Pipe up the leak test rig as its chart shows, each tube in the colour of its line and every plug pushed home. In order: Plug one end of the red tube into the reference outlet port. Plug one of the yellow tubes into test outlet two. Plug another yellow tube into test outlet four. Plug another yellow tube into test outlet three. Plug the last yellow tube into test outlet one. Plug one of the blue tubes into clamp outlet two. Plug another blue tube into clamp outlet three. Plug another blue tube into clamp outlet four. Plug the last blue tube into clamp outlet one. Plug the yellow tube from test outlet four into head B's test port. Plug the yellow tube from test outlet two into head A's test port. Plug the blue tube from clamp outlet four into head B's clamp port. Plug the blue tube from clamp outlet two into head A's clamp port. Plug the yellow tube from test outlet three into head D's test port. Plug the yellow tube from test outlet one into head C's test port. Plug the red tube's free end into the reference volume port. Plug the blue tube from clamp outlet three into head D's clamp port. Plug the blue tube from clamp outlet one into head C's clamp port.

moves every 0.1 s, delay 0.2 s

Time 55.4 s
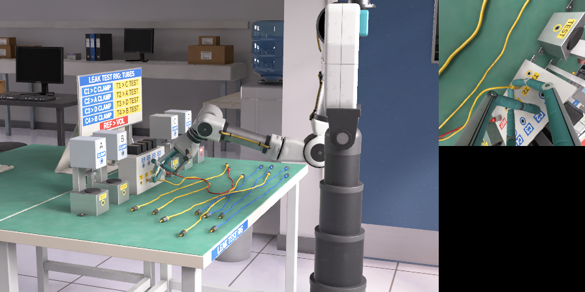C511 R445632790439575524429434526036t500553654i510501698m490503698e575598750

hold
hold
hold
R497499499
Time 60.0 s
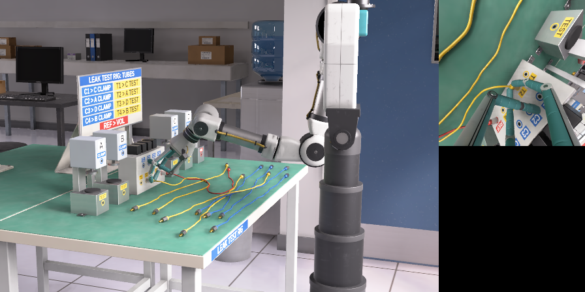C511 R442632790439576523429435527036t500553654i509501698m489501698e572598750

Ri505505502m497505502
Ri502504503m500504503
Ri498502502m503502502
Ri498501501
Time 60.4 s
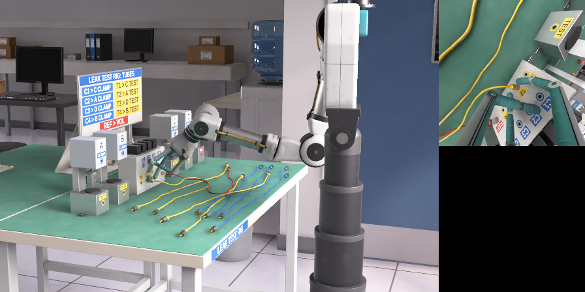C511 R442632790439576523429435527052t500553654i520508697m479507697e572598750

hold
Rm501501500
Ri499500500
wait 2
R510490499
R520481501
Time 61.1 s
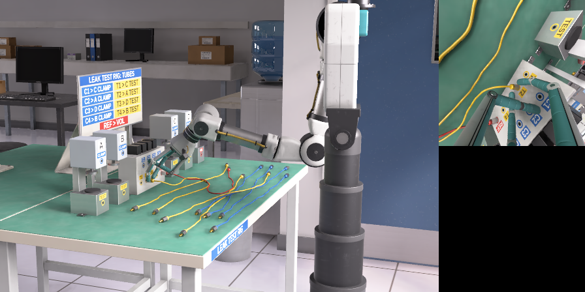C511 R442632790439576523429435527049t500553654i517510699m483510699e572598750

R533477513500504500500
R540478528500509501500
R541486543501515501500
R539492552501519500500
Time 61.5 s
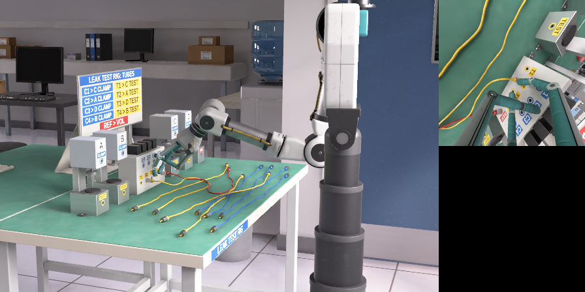C511 R447627791439576523430435528049t500553654i517510699m483510699e575598750

R537496556501522500500e507501503
R535497557500524500500
R535498556501525500500
R533498555501525500500
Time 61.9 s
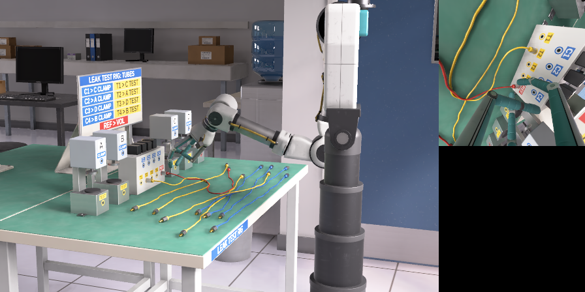C511 R462624810445575536438434542049t500553654i517510699m483510699e581599750

R532498553501525500500
R531498552501525500500
R531498551501525500500
R530498552501525500500
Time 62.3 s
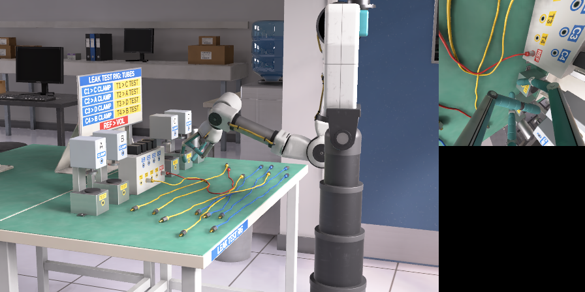C511 R474624829457575550452434558049t500553654i517510699m483510699e579599750

R531499552501525500500e481497514
R531498554501525500500e480496518
R532498556501526500500e479495522
R533498557501525500500
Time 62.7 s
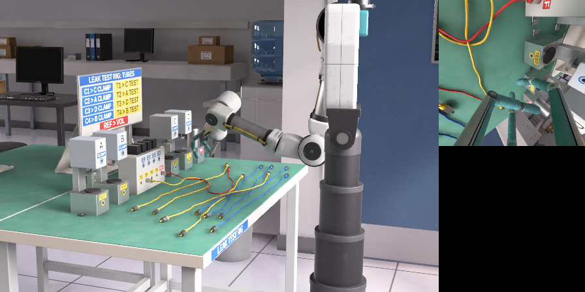C511 R484624848473575561470434569049t500553654i517510699m483510699e574598752

R533498558501524500500
R533500558501523500500
R530505553501520500500
R525512544501516500500
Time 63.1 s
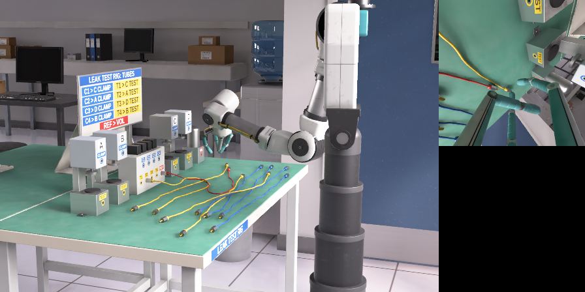C511 R496624868491575566491433574049t500553654i517510699m483510699e567596759

R517518528501511500500
R510521514
R504515504
hold
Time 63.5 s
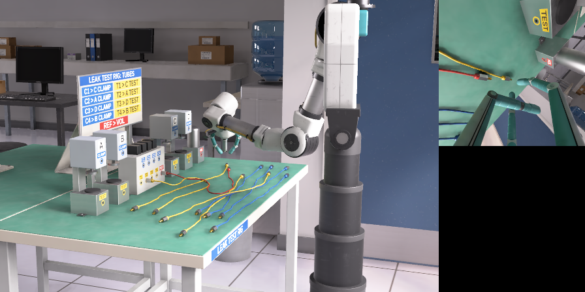C511 R504629882503574567504433574049t500553654i517510699m483510699e562594767

hold
hold
hold
R501510499
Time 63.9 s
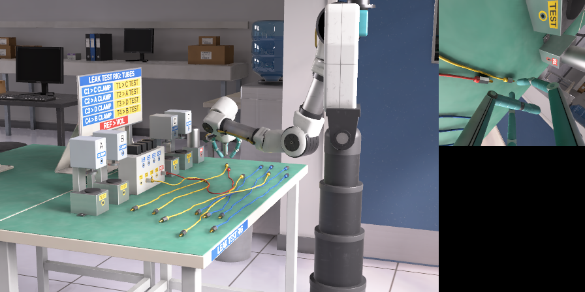C511 R505632882504574567504433574049t500553654i517510699m483510699e563594768

R502520498499500500500
R503525498
R502520498
R502513498e505500504
hold
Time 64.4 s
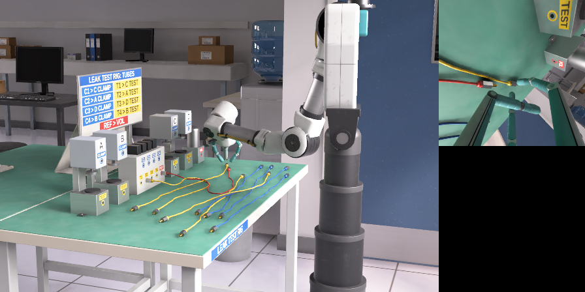C511 R505637882504574567504433574049t500553654i517510699m483510699e563594767

hold
hold
hold
hold
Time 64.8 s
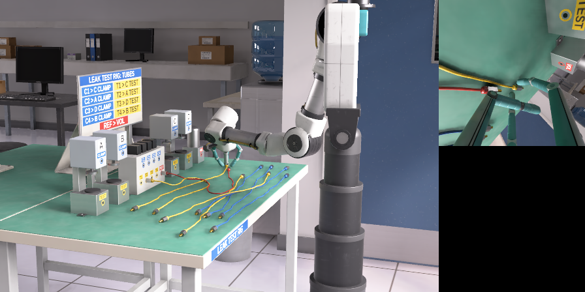C511 R506640882504575567504433574049t500553654i517510699m483510699e565594768

hold
hold
R500497500
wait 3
Ri495497501m505497501
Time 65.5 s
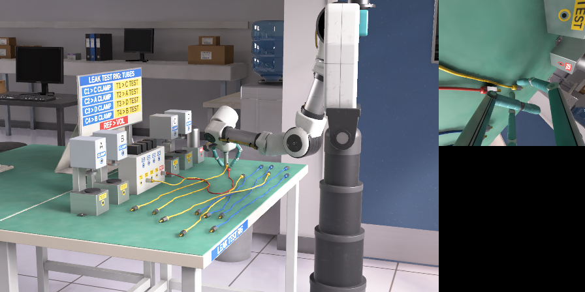C511 R505640882504575567504433574049t500553654i517510699m483510699e565594768

Ri492495499m508495499
Ri491495498m508495498
Ri490495497m509495497
Ri489495496m510495497
Ri489495496m510496497
